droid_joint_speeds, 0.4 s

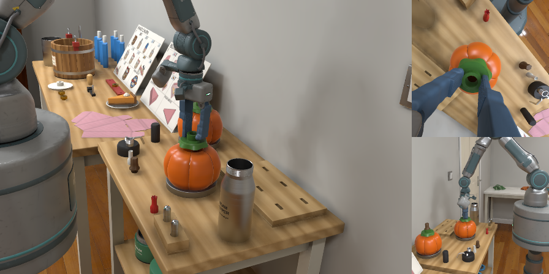R joints -16 38 117 0 26 -16, 492 128 163, 0 0 -100, -53 85 0, 35. Torso joints 312. Base. Camera 129 -902 622, 34 85 -40, 93 -35 5

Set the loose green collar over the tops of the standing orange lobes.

[0.00, 0.05, 0.00, 0.00, -0.04, 0.00, 0.99, 0.000, 0.000, 0.000, 0.000]
